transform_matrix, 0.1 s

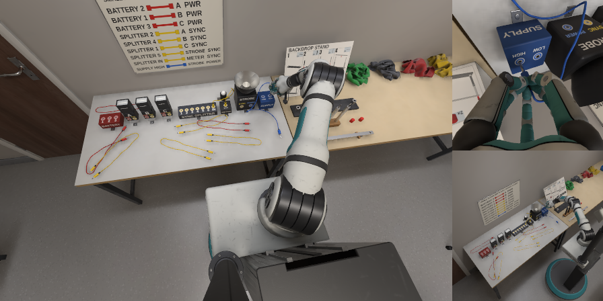R 783 -245 892, 51 31 -80, 70 39 60, 6, tips 0 -9 144, 10 -4 145, 8 9 145, -8 9 144, -10 -3 145. Base. Camera 5 174 1741, 44 -7 -90, -17 -99 0
matrix: -0.498 0.699 0.513 0.783 0.867 0.391 0.308 -0.245 0.015 0.598 -0.801 0.892; gripper: 0.006; thumb: 0.000 -0.009 0.144; index: 0.010 -0.004 0.145; middle: 0.008 0.009 0.145; ring: -0.008 0.009 0.144; little: -0.010 -0.003 0.145
base: 0.000 0.000 0.000

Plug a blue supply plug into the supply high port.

matrix: -0.497 0.699 0.514 0.783 0.867 0.391 0.308 -0.245 0.014 0.598 -0.801 0.888; gripper: 0.019; thumb: 0.000 0.011 0.129; index: -0.020 0.006 0.118; middle: -0.013 -0.016 0.118; ring: 0.012 -0.016 0.118; little: 0.020 0.007 0.118
